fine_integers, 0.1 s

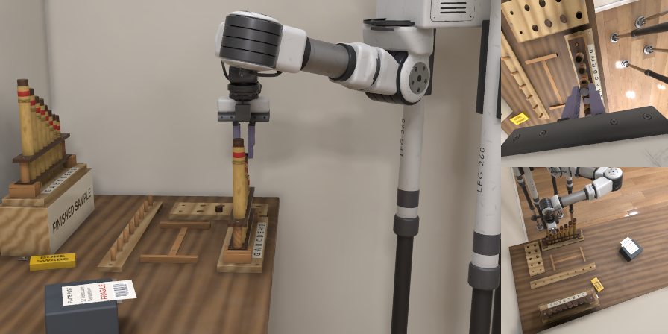R 485 -224 950, 0 -1 -100, -94 33 0, 17. Base. Camera 898 1299 1308, -26 -93 -24, -96 27 -1
48524,-22406,94980,18118,-25613,59,1703,0,0,0

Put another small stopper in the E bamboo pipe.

48690,-22314,94632,18141,-25618,41,1393,4,1,0
